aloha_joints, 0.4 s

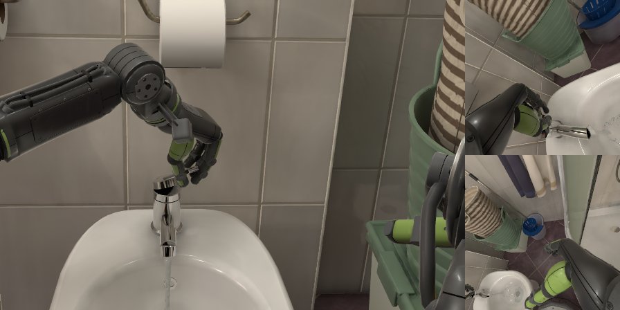R joints 46 36 -35 119 -115 82 -90, 448 -50 812, -19 78 -60, 90 -10 -42, 96, tips 15 -12 123, 21 106 124, 4 106 125, -13 107 122, -28 104 102. L joints -17 17 39 104 17 -63 -5, 293 554 521, -9 17 -98, -88 -48 0, 8, tips 20 -34 124, 21 -54 125, 4 -62 128, -13 -60 122, -27 -53 109. Torso joints 214. Camera 230 -446 1120, 11 87 -49, 99 -10 5
[-0.299, 0.304, 0.684, 1.819, 0.291, -1.094, -0.093, 0.09, 0.020, -0.034, 0.124, 0.021, -0.054, 0.125, 0.004, -0.062, 0.128, -0.013, -0.060, 0.122, -0.027, -0.053, 0.109, 0.798, 0.637, -0.616, 2.073, -2.009, 1.427, -1.574, 1.00, 0.015, -0.012, 0.123, 0.021, 0.106, 0.124, 0.004, 0.106, 0.125, -0.013, 0.107, 0.122, -0.028, 0.104, 0.102, 0.214]

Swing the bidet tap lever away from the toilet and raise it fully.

[-0.302, 0.307, 0.691, 1.871, 0.278, -1.140, -0.079, 0.48, 0.014, -0.013, 0.124, 0.021, -0.077, 0.125, 0.004, -0.076, 0.125, -0.013, -0.073, 0.122, -0.027, -0.075, 0.109, 0.798, 0.638, -0.616, 2.073, -2.009, 1.427, -1.574, 1.00, 0.015, -0.012, 0.123, 0.021, 0.106, 0.124, 0.004, 0.106, 0.125, -0.013, 0.107, 0.122, -0.028, 0.104, 0.102, 0.214]
